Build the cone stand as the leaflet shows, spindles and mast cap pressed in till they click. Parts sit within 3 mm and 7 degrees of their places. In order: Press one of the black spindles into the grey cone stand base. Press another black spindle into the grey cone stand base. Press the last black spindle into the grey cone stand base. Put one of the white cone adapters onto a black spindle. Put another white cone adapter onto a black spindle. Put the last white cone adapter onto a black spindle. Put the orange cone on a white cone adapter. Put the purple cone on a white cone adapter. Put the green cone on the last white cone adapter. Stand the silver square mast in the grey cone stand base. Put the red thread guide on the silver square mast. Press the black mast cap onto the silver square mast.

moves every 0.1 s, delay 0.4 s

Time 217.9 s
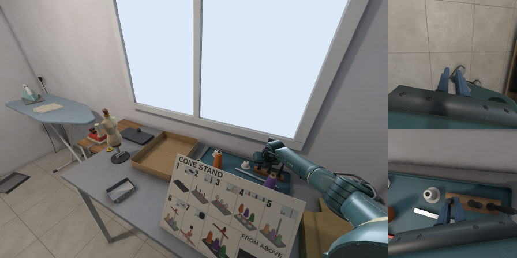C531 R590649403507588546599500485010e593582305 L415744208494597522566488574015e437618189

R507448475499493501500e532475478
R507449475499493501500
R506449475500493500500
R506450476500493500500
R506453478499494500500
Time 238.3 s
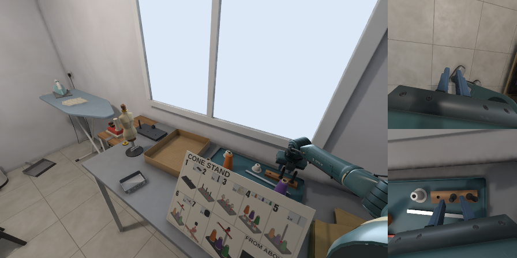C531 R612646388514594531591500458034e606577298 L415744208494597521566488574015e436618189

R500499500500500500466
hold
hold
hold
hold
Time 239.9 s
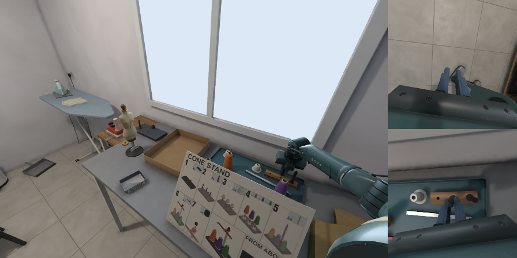C531 R612642388515594531590499457011e606576298 L415744208494597521566488574015e436618189

R492454483
R493455483
R494461485
R495467488
R496476492
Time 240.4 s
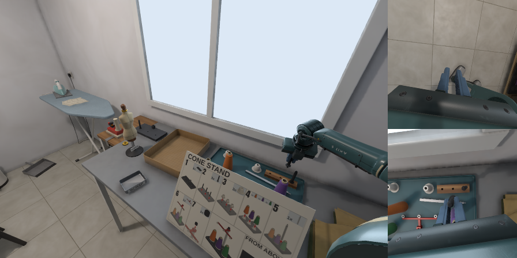C531 R609619379515594531590500457011e618563290 L415744208494597521566488574015e436618189

R497485494
R498493497
hold
hold
hold
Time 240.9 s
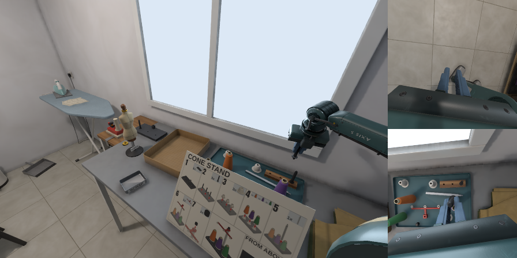C531 R606601373515594531590500457011e623553285 L415744208494597521566488574015e436618189

B501501500
B506503504
R500500500 B516508510
B528515518
B538521525
B546526530
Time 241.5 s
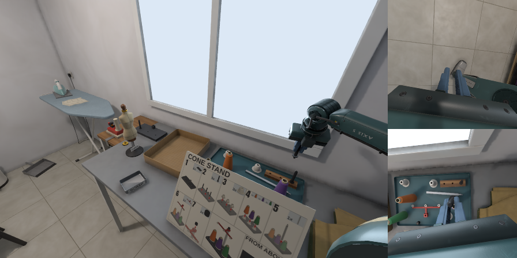C531 R606600372515594531590500457011e623552284 L415744208494597522566488574015e436618189

B552530534
B556532536
B558533538
B556532537
B552530534
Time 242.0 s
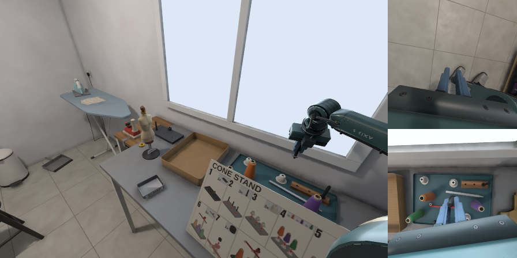C531 R606600372515594531590500457011e626552281 L415744208494597522566488574015e438618188

B546526530
B538521525
B528515519
B516509511
B508504505
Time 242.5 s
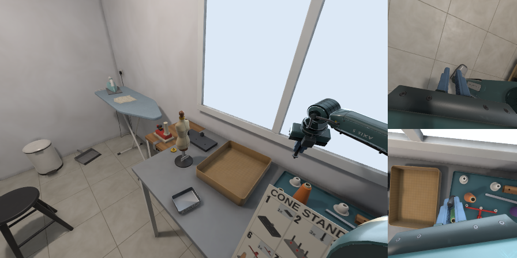C531 R606600372515594531590500457011e626552281 L415744208494598521566488574015e438618187

B508501505
B519502511
B533504519
R498501503 B546506526
B555507532
